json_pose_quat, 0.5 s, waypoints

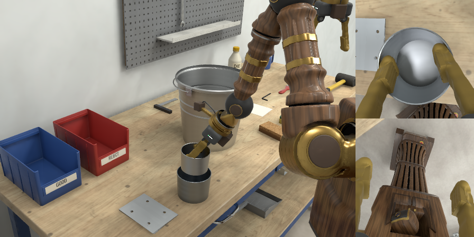R 426 63 445, 0 -1 -100, 0 -100 1, 100. L 349 425 153, 27 47 -84, 87 -49 0, 46. Camera -547 551 714, 89 -7 -45, -7 -100 2
{"right": {"position": [0.426, 0.063, 0.445], "rotation": [0.003, 1.000, 0.000, -0.001], "gripper": 0.100}, "left": {"position": [0.349, 0.425, 0.153], "rotation": [0.142, -0.828, -0.484, -0.245], "gripper": 0.046}}

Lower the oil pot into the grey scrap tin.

{"right": {"rotation": [0.003, 1.000, 0.000, 0.000]}, "left": {"position": [0.351, 0.426, 0.130], "rotation": [0.140, -0.832, -0.478, -0.246], "gripper": 0.063}}
